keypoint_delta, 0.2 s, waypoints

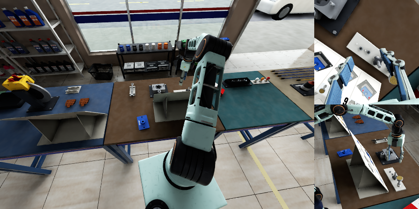R 211 593 707, -1 100 -1, 49 1 87, 68. Camera 727, 0 79 61, 100 0 0

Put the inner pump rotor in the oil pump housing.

R545503495501501500501501500
